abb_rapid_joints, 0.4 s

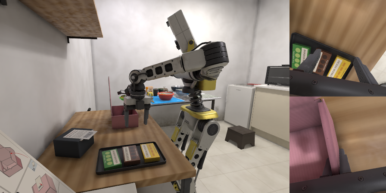R joints 74 41 -94 106 51 -72 74, 486 -147 871, 40 0 -92, -1 -100 0, 9. L joints 109 55 -120 98 99 -71 -41, 466 283 959, 5 -4 -100, -99 -16 -4, 79. Torso joints 435. Base. Camera 574 879 1202, -24 -95 -20, -97 24 0
T_ROB_R: MoveAbsJ [73.8,40.5,-94.2,106.3,51.0,-71.6,74.1], vmax, fine, tool0;
T_ROB_R: g_MoveTo 8.9;
T_ROB_L: MoveAbsJ [109.0,54.5,-119.8,98.4,99.2,-71.1,-41.0], vmax, fine, tool0;
T_ROB_L: g_MoveTo 79.5;
Set_torso [435.0];
Set_base [0.0,0.0,0.0];

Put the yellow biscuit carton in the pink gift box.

T_ROB_R: MoveAbsJ [73.6,40.7,-94.3,106.4,50.5,-71.3,74.4], vmax, fine, tool0;
T_ROB_R: g_MoveTo 0.0;
T_ROB_L: MoveAbsJ [109.5,59.1,-122.6,97.9,98.3,-73.2,-57.9], vmax, fine, tool0;
Set_base [0.2,0.0,0.0];
